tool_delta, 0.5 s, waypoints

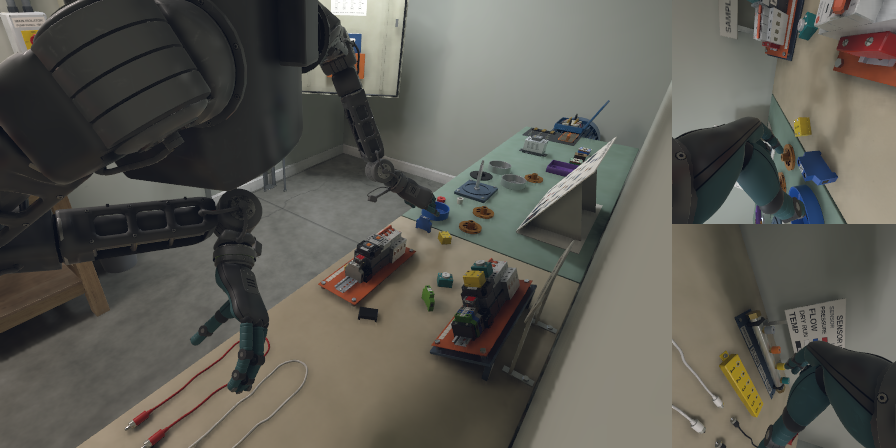R -163 473 392, -47 72 -51, 76 4 -64, 96, tips 15 -12 123, 21 106 124, 4 106 125, -13 107 122. L 303 608 1114, 46 70 54, -76 0 65, 49, tips 15 -3 124, 15 -90 125, 7 -43 74, -10 -40 66. Base. Camera 687, 1 51 86, 100 -2 0

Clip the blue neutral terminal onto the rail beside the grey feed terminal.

Rt500500500i500500500r500500500 L537497535499500499500t500500500i500501500m500500500r500500500 B500500500
